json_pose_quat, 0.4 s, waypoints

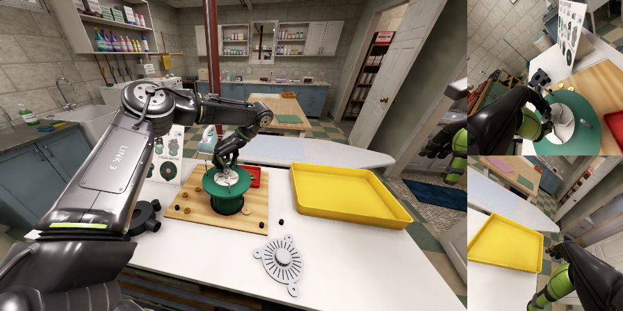R 578 -240 1209, -1 0 -100, 100 -4 -1, 96, tips 15 -12 123, 21 106 124, 4 106 125, -13 107 122, -28 104 102. L 503 283 1072, -1 0 -100, 53 -85 -1, 17, tips 14 -30 124, 23 -60 125, 6 -63 125, -11 -43 56, -22 -42 51. Base. Camera 103 41 1423, 74 39 -55, 47 -88 0
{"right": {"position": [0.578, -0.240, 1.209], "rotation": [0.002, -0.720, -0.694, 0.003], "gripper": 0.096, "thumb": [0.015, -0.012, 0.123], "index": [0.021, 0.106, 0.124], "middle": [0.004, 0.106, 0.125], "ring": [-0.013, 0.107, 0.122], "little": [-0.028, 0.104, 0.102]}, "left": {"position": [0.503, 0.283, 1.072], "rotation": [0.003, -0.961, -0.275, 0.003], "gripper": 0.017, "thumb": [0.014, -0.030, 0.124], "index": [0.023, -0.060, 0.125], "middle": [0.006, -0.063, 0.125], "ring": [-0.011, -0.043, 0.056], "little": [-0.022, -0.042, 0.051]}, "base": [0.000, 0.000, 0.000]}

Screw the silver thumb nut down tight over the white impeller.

{"left": {"position": [0.503, 0.284, 1.065], "gripper": 0.002, "thumb": [0.016, -0.043, 0.121], "index": [0.023, -0.055, 0.124], "middle": [0.007, -0.055, 0.122], "ring": [-0.011, -0.043, 0.055]}}
